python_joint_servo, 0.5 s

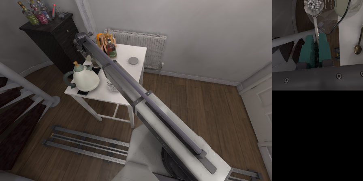R joints -51 226 226 4 -44 -123, 659 773 1110, 42 59 -69, 3 -77 -64, 9. Torso joints 766. Base. Camera 22 184 1631, 51 11 -85, 21 -98 0
arm.servo_j([-0.895, 0.226, 0.226, 0.068, -0.761, -2.150])
arm.gripper.move(0.009)
torso.move(0.766)
base.move(0.000, 0.000, 0.000)

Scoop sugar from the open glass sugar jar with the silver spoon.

arm.servo_j([-0.894, 0.226, 0.226, 0.128, -0.660, -1.631])
arm.gripper.move(0.000)
